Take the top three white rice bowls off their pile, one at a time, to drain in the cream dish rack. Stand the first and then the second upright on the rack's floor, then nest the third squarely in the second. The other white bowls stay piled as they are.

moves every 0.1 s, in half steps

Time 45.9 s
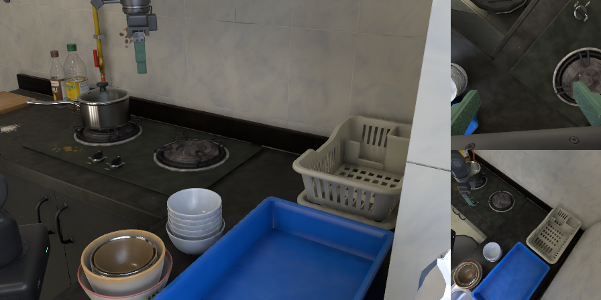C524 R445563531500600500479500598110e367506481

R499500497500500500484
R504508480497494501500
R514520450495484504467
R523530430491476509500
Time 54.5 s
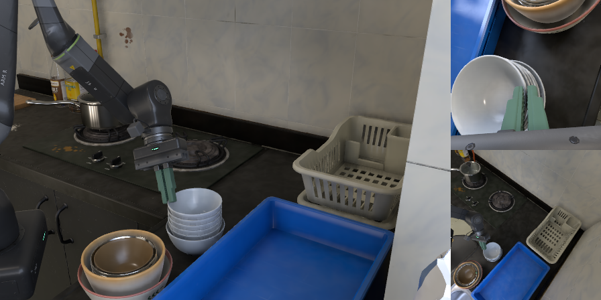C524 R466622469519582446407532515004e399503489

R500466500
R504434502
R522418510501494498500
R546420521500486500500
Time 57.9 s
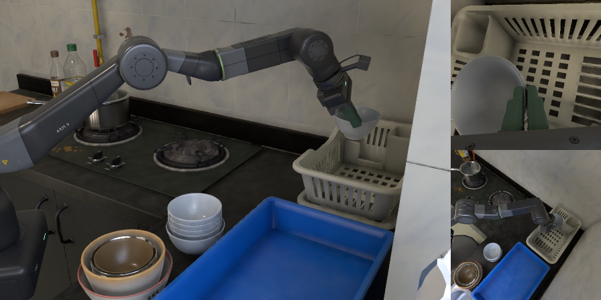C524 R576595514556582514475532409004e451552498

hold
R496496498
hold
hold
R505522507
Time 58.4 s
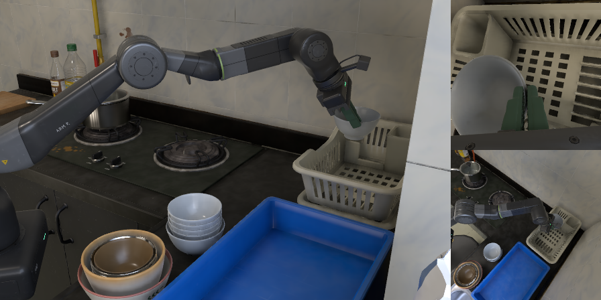C524 R576595513556582514475532409004e451552497

R514550512
R521572516
R519572515500500500500
R512570511
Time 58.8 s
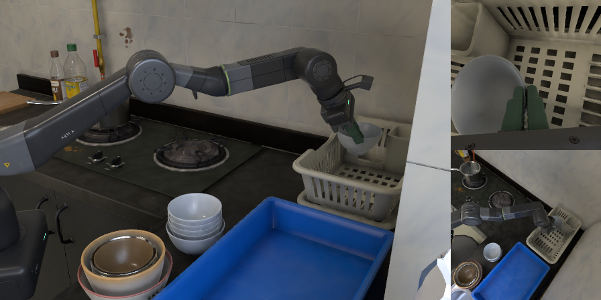C524 R580609517555582514475532409004e455562500

R506564506500500500500
R501552503
R497542501
R496532500
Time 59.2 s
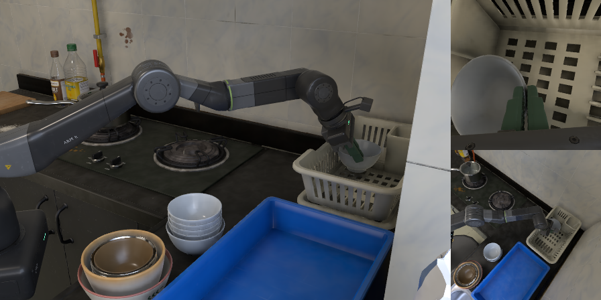C524 R581621518555582513475532409004e457566501

R496524498500500500520
R498512499
hold
hold
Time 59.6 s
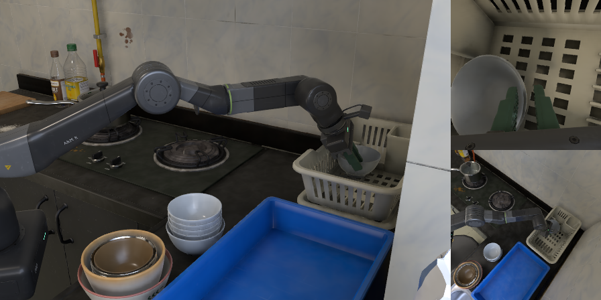C524 R581625518555582513475532409024e457567501

hold
hold
hold
R489468496
R476438494
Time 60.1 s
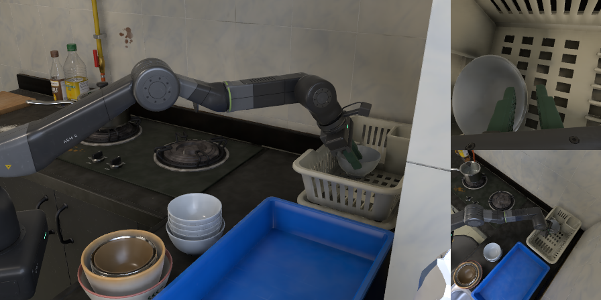C524 R580621517555582514475532409024e456565500

R459416487500504500500
R445420479499508502500
R428430469501514503500
R416448463502520501500
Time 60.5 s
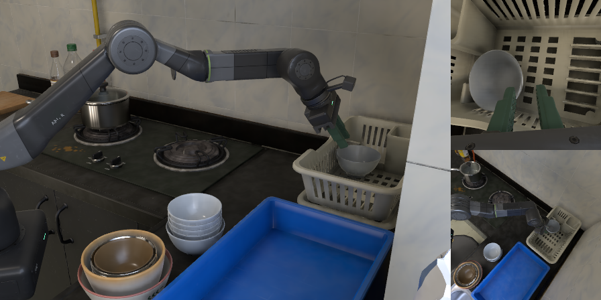C524 R567605512555583510467532411024e446544498

R408462456502524501500
R406470455501526503500
R404480454501526503500
R403490453501528503500
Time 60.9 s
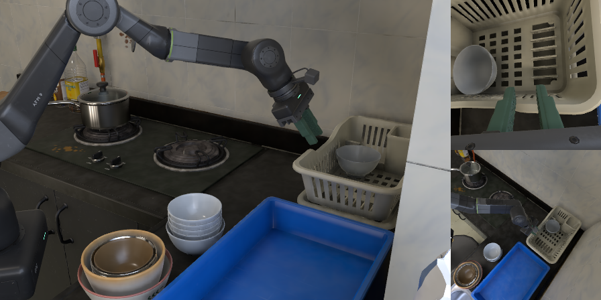C524 R547600502556583500451533419024e429523494

R401500452501530503500
R401506452501530503500
R402510455501530503500
R402514455501532503500
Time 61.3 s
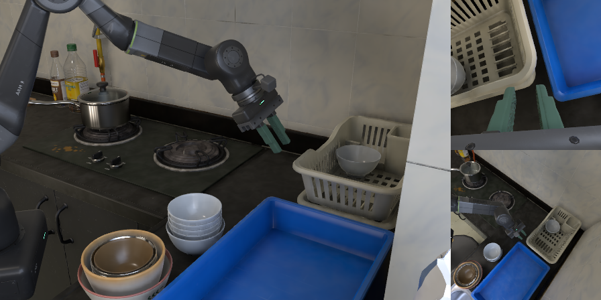C524 R529601493554584490436533431024e415512490

R403518453501532503500
R403520453501532503500
R402520455502530501500
R402520455502530501500
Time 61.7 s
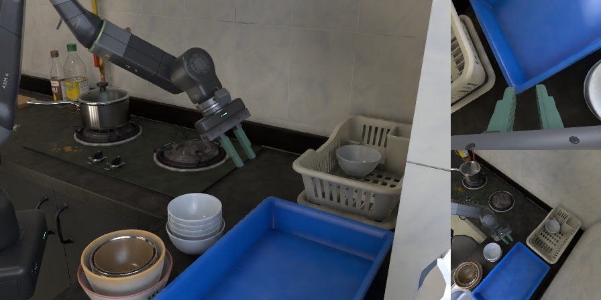C524 R505606482549585478420533450024e403505487

R400520454501530503500
R402520455501528503500
R402520455502526501500
R403518456502524501500
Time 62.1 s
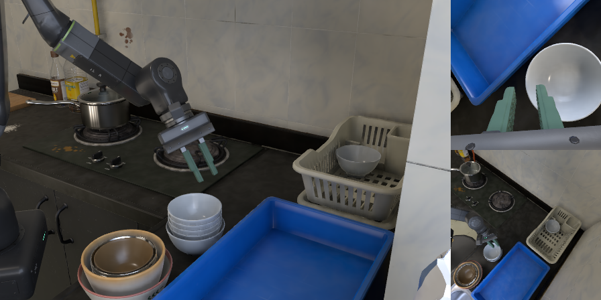C524 R484610472543585470411533468024e393500483

R410518460502522501500
R420516463502518501500
R433514468502514501500
R447510476500510500500
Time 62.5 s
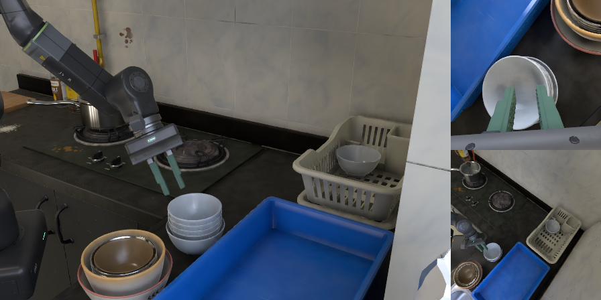C524 R468614465539586466408533479024e384498480

R470506488499506502500
hold
R500500500
hold
